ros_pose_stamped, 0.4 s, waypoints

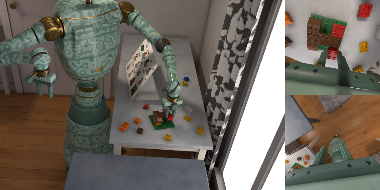R 303 -399 310, 0 0 -100, -81 -59 0, 45. L 570 225 73, -1 1 -100, 35 94 0, 30. Base. Camera 1537 -829 1265, -61 52 -60, 61 79 7
right_pose: {position: {x: 0.3030, y: -0.3993, z: 0.3100}, orientation: {x: 0.892, y: -0.453, z: -0.001, w: 0.000}}
right_gripper: {position: 0.0455}
left_pose: {position: {x: 0.5701, y: 0.2246, z: 0.0734}, orientation: {x: -0.179, y: -0.984, z: -0.003, w: 0.003}}
left_gripper: {position: 0.0305}
base: {forward: 0.0000, left: 0.0000, turn_left: 0.000}

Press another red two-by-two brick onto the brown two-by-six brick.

right_pose: {position: {x: 0.3029, y: -0.3997, z: 0.3097}, orientation: {x: 0.892, y: -0.453, z: 0.001, w: -0.001}}
right_gripper: {position: 0.0445}
left_pose: {position: {x: 0.5645, y: 0.2279, z: 0.0683}, orientation: {x: -0.184, y: -0.983, z: -0.003, w: 0.003}}
left_gripper: {position: 0.0206}
base: {forward: -0.0004, left: 0.0002, turn_left: 0.000}
